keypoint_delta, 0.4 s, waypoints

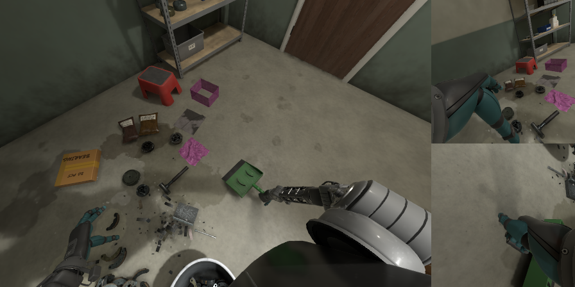R 369 1106 151, 30 83 47, -71 53 -47, 0, tips 61 97 79, 23 47 58, 5 50 64, -12 45 70. L -389 596 -21, 10 94 34, 56 23 -79, 96, tips 15 12 123, 21 -106 124, 4 -106 125, -13 -107 122. Base. Head -38 63. Camera 1152, 0 89 45, 100 0 0

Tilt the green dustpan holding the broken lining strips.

R503425508467497522467496520t494503499i500500499m500500498r500500498 L500500500 B500500500 E500500
